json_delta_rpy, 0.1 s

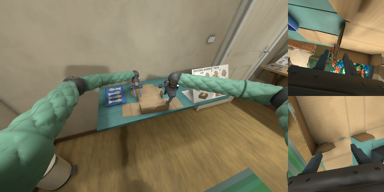R 778 -136 90, 21 7 -97, 93 28 22, 81. L 812 116 68, -80 -24 -56, 29 -96 0, 40. Base. Head 4 39. Camera 149 13 612, 77 6 -63, 8 -100 0

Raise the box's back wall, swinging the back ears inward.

{"left": {"position": {"x": 5.7, "y": 1.5, "z": -12.0}}}
